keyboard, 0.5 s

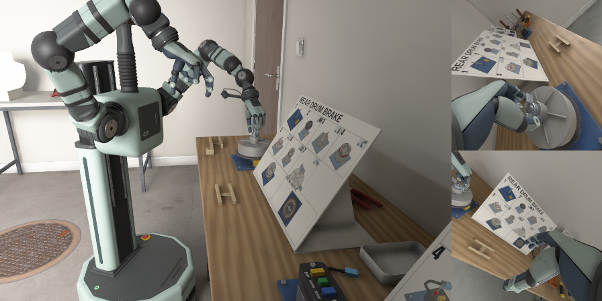R -86 113 757, -2 100 1, 99 2 -14, 75, tips 13 -5 104, 20 83 105, 5 83 105, -9 34 56. L 99 304 1068, -1 100 1, -44 -2 90, 20, tips 13 -17 104, 12 -63 106, 5 -36 62, -8 -34 55. Base. Camera 421, 0 33 94, 100 0 0

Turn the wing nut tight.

R> x1 L> d2 s2 e9 x20 thumb 1 -17 -4 index 2 17 -5 middle 0 0 -3 ring 0 0 -3
